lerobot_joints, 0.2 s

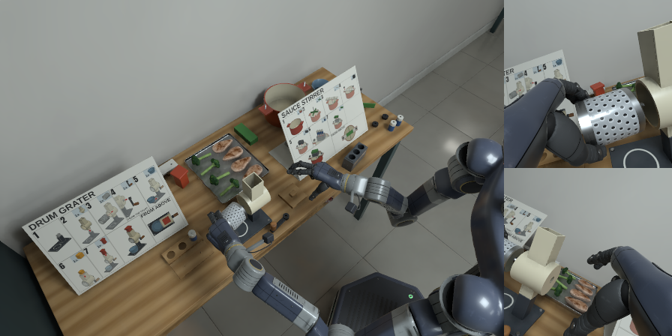R joints -14 24 -20 119 -33 -75 42, 534 -60 209, 65 11 -75, 75 -24 62, 96, tips 15 -12 123, 24 106 124, 7 106 125, -10 40 66, -22 39 60. L joints 32 58 -46 61 79 -45 -19, 718 145 151, 31 -53 -79, -83 26 -50, 64, tips 15 -8 124, 24 -88 125, 6 -87 125, -10 -43 56, -22 -42 51. Torso joints 569. Base. Camera 421 579 1173, 24 -53 -81, -92 -40 -1
{"right_j1.pos": -13.6, "right_j2.pos": 23.9, "right_j3.pos": -20.3, "right_j4.pos": 118.8, "right_j5.pos": -33.1, "right_j6.pos": -75.0, "right_j7.pos": 41.9, "right_grip.pos": 100, "right_thumb_x.pos": 15.3, "right_thumb_y.pos": -12.0, "right_thumb_z.pos": 123.0, "right_index_x.pos": 23.9, "right_index_y.pos": 106.2, "right_index_z.pos": 124.1, "right_middle_x.pos": 6.7, "right_middle_y.pos": 106.2, "right_middle_z.pos": 125.4, "right_ring_x.pos": -9.9, "right_ring_y.pos": 40.0, "right_ring_z.pos": 65.9, "right_little_x.pos": -21.6, "right_little_y.pos": 39.2, "right_little_z.pos": 59.5, "left_j1.pos": 31.7, "left_j2.pos": 58.4, "left_j3.pos": -46.1, "left_j4.pos": 61.2, "left_j5.pos": 79.3, "left_j6.pos": -44.6, "left_j7.pos": -18.8, "left_grip.pos": 67, "left_thumb_x.pos": 15.1, "left_thumb_y.pos": -7.8, "left_thumb_z.pos": 124.3, "left_index_x.pos": 23.8, "left_index_y.pos": -87.6, "left_index_z.pos": 125.5, "left_middle_x.pos": 6.0, "left_middle_y.pos": -86.8, "left_middle_z.pos": 125.0, "left_ring_x.pos": -10.0, "left_ring_y.pos": -42.9, "left_ring_z.pos": 56.0, "left_little_x.pos": -22.0, "left_little_y.pos": -42.3, "left_little_z.pos": 50.9, "t1.pos": 569.0, "forward.pos": 0.0, "left.pos": 0.0, "turn_left.pos": 0.0}

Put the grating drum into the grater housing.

{"right_j1.pos": -13.7, "right_j2.pos": 22.6, "right_j3.pos": -20.7, "right_j4.pos": 118.3, "right_j5.pos": -34.9, "right_j6.pos": -73.8, "right_j7.pos": 43.1, "right_grip.pos": 100, "right_thumb_x.pos": 15.3, "right_thumb_y.pos": -12.1, "right_thumb_z.pos": 123.5, "right_index_x.pos": 23.9, "right_index_y.pos": 106.3, "right_index_z.pos": 124.4, "right_middle_x.pos": 6.7, "right_middle_y.pos": 106.3, "right_middle_z.pos": 125.3, "right_ring_x.pos": -9.9, "right_ring_y.pos": 40.0, "right_ring_z.pos": 66.1, "right_little_x.pos": -21.4, "right_little_y.pos": 39.6, "right_little_z.pos": 59.3, "left_j1.pos": 30.9, "left_j2.pos": 58.3, "left_j3.pos": -45.6, "left_j4.pos": 59.6, "left_j5.pos": 80.4, "left_j6.pos": -44.3, "left_j7.pos": -21.3, "left_grip.pos": 52, "left_thumb_x.pos": 18.3, "left_thumb_y.pos": -41.7, "left_thumb_z.pos": 118.2, "left_index_x.pos": 22.6, "left_index_y.pos": -68.7, "left_index_z.pos": 124.3, "left_middle_x.pos": 5.5, "left_middle_y.pos": -71.1, "left_middle_z.pos": 122.2, "left_ring_x.pos": -10.1, "left_ring_y.pos": -43.1, "left_ring_z.pos": 55.9, "left_little_x.pos": -21.7, "left_little_y.pos": -42.3, "left_little_z.pos": 50.8, "t1.pos": 569.1, "forward.pos": -0.1, "left.pos": 0.0, "turn_left.pos": 0.0}
